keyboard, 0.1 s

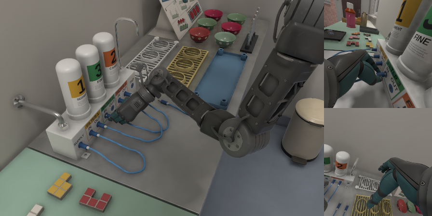R 29 332 963, -9 100 -1, -77 -7 63, 96, tips 15 -12 123, 21 106 124, 4 106 125, -13 107 122. L -175 682 744, -67 70 26, 36 -1 93, 2, tips 15 -35 124, 16 -58 126, 6 -45 62, -10 -43 55. Base. Camera 737, 0 65 76, 100 0 0

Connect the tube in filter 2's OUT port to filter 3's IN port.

L> a1 w1 x2
